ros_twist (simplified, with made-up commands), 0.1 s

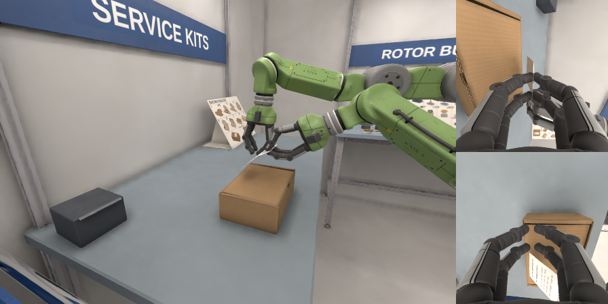R 663 18 996, 10 1 -99, -98 -15 -10, 7, tips 18 -12 147, 18 11 147, -18 11 147, -18 -11 147. L 576 97 1033, 86 12 -50, 49 7 87, 0, tips 19 7 146, 18 -4 146, -18 -5 146, -18 6 146. Base. Camera 366 629 1207, 54 -79 -31, -83 -56 -2

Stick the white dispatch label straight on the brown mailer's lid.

right_twist: {linear: {x: -0.001, y: 0.067, z: 0.004}, angular: {x: 0.00, y: 0.00, z: 0.00}}
right_gripper: {position: 0.006}
right_thumb: {thumb_x: 0.000, thumb_y: 0.000, thumb_z: 0.000}
right_index: {index_x: 0.000, index_y: 0.000, index_z: 0.000}
right_middle: {middle_x: 0.000, middle_y: 0.000, middle_z: 0.000}
right_ring: {ring_x: 0.000, ring_y: 0.000, ring_z: 0.000}
left_twist: {linear: {x: -0.007, y: -0.018, z: -0.094}, angular: {x: 0.00, y: 0.00, z: 0.00}}
left_gripper: {position: 0.000}
left_thumb: {thumb_x: 0.000, thumb_y: 0.000, thumb_z: 0.000}
left_index: {index_x: 0.000, index_y: 0.000, index_z: 0.000}
left_middle: {middle_x: 0.000, middle_y: 0.000, middle_z: 0.000}
left_ring: {ring_x: 0.000, ring_y: 0.000, ring_z: 0.000}
cmd_vel: {linear: {x: 0.000, y: 0.000}, angular: {z: 0.00}}
